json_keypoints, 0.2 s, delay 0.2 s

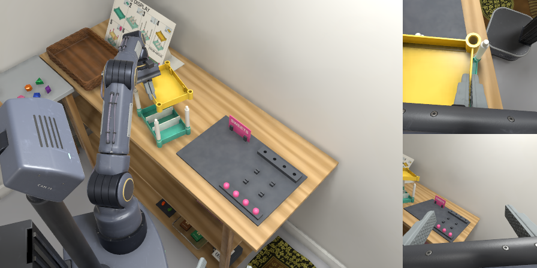R 300 -157 447, 60 80 -7, 74 -52 43, 110. L 256 638 212, 13 -48 -87, -96 -26 1, 3. Base. Camera 174 -429 1327, 16 59 -79, 97 -26 0
{"right": {"points": [228.8, -252.6, 455.2, 252.0, -123.1, 418.9, 348.6, -190.1, 474.5]}, "left": {"points": [240.8, 695.8, 315.9, 245.2, 635.0, 212.0, 266.9, 640.9, 211.9]}, "base": [0.0, 0.0, 0.000]}

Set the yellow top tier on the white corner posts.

{"right": {"points": [228.5, -253.1, 455.0, 251.7, -123.5, 419.0, 348.2, -190.5, 474.5]}, "left": {"points": [217.2, 668.4, 306.1, 225.0, 607.9, 202.3, 244.3, 613.2, 202.6]}}
